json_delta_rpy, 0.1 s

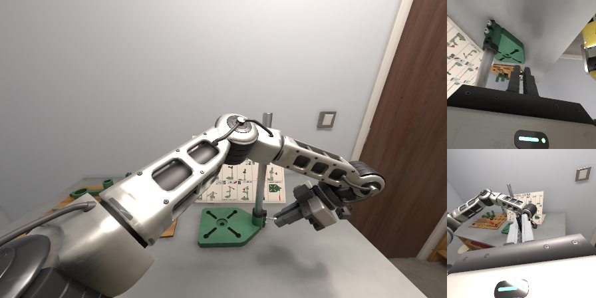R 417 -169 368, 34 94 -3, 94 -34 0, 4. L 443 165 129, -35 61 -71, -87 -49 0, 9. Base. Head 43 20. Camera 108 63 449, 69 64 -34, 68 -73 0

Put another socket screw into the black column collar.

{"right": {"grip": 0.00}, "left": {"position": {"x": 20.0, "y": 1.7, "z": -10.7}, "rotation": {"roll": 2.3, "pitch": -2.2, "yaw": 0.2}, "grip": 0.00}}
